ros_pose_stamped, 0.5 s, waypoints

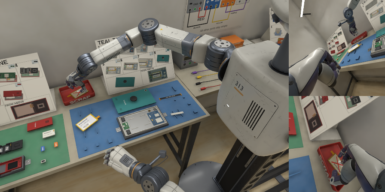R 613 -587 57, -1 1 -100, 68 -74 -1, 28, tips 16 17 107, 16 76 108, 6 44 73, -10 40 65, -21 39 59. L 548 -147 53, 35 -55 -76, -41 65 -65, 0, tips 21 -44 80, 17 -48 125, 6 -43 74, -10 -41 66, -22 -39 60. Base. Camera 587 273 772, -28 -67 -69, -92 39 0
right_pose: {position: {x: 0.6126, y: -0.5873, z: 0.0570}, orientation: {x: -0.932, y: -0.362, z: 0.003, w: 0.006}}
right_gripper: {position: 0.0277}
right_thumb: {thumb_x: 0.0158, thumb_y: 0.0173, thumb_z: 0.1074}
right_index: {index_x: 0.0161, index_y: 0.0764, index_z: 0.1077}
right_middle: {middle_x: 0.0064, middle_y: 0.0435, middle_z: 0.0732}
right_ring: {ring_x: -0.0100, ring_y: 0.0400, ring_z: 0.0651}
right_little: {little_x: -0.0210, little_y: 0.0392, little_z: 0.0592}
left_pose: {position: {x: 0.5484, y: -0.1471, z: 0.0534}, orientation: {x: -0.260, y: 0.902, z: -0.330, w: 0.097}}
left_gripper: {position: 0.0000}
left_thumb: {thumb_x: 0.0210, thumb_y: -0.0441, thumb_z: 0.0805}
left_index: {index_x: 0.0172, index_y: -0.0478, index_z: 0.1245}
left_middle: {middle_x: 0.0061, middle_y: -0.0432, middle_z: 0.0744}
left_ring: {ring_x: -0.0098, ring_y: -0.0405, ring_z: 0.0660}
left_little: {little_x: -0.0222, little_y: -0.0390, little_z: 0.0598}
base: {forward: 0.0000, left: 0.0000, turn_left: 0.000}

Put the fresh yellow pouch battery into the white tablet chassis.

right_pose: {position: {x: 0.6123, y: -0.5496, z: 0.0560}, orientation: {x: -0.791, y: -0.611, z: 0.015, w: 0.019}}
right_gripper: {position: 0.0287}
right_thumb: {thumb_x: 0.0158, thumb_y: 0.0166, thumb_z: 0.1066}
right_index: {index_x: 0.0160, index_y: 0.0772, index_z: 0.1068}
right_middle: {middle_x: 0.0063, middle_y: 0.0438, middle_z: 0.0750}
right_ring: {ring_x: -0.0100, ring_y: 0.0400, ring_z: 0.0662}
right_little: {little_x: -0.0210, little_y: 0.0393, little_z: 0.0602}
left_pose: {position: {x: 0.5486, y: -0.1471, z: 0.0533}, orientation: {x: -0.260, y: 0.902, z: -0.330, w: 0.097}}
left_thumb: {thumb_x: 0.0211, thumb_y: -0.0443, thumb_z: 0.0799}
left_index: {index_x: 0.0170, index_y: -0.0476, index_z: 0.1248}
left_middle: {middle_x: 0.0061, middle_y: -0.0432, middle_z: 0.0743}
left_ring: {ring_x: -0.0099, ring_y: -0.0400, ring_z: 0.0662}
left_little: {little_x: -0.0221, little_y: -0.0390, little_z: 0.0602}
base: {forward: -0.0002, left: 0.0000, turn_left: 0.000}
